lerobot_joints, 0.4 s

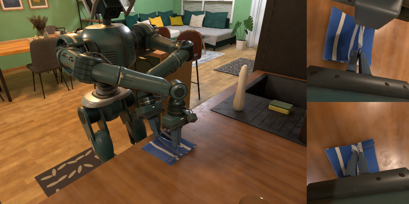R joints 96 17 -113 72 -86 73 54, 565 -111 57, 10 -10 -99, 0 -100 10, 7. L joints 88 -3 -103 88 -120 74 -80, 472 -116 59, 47 -8 -88, 0 -100 9, 7. Torso joints 429. Camera 968 -625 566, -63 63 -46, 71 70 -2
{"right_j1.pos": 96.5, "right_j2.pos": 17.3, "right_j3.pos": -112.9, "right_j4.pos": 72.2, "right_j5.pos": -85.6, "right_j6.pos": 73.2, "right_j7.pos": 54.0, "right_grip.pos": 6, "left_j1.pos": 88.5, "left_j2.pos": -3.0, "left_j3.pos": -103.2, "left_j4.pos": 87.5, "left_j5.pos": -120.4, "left_j6.pos": 74.0, "left_j7.pos": -80.2, "left_grip.pos": 6, "t1.pos": 428.9}

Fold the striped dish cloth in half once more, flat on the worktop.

{"right_j1.pos": 96.2, "right_j2.pos": 17.9, "right_j3.pos": -113.2, "right_j4.pos": 72.5, "right_j5.pos": -86.0, "right_j6.pos": 72.8, "right_j7.pos": 53.8, "right_grip.pos": 7, "left_j1.pos": 87.9, "left_j2.pos": -4.0, "left_j3.pos": -103.5, "left_j4.pos": 86.3, "left_j5.pos": -120.8, "left_j6.pos": 73.6, "left_j7.pos": -80.1, "left_grip.pos": 4, "t1.pos": 428.9}
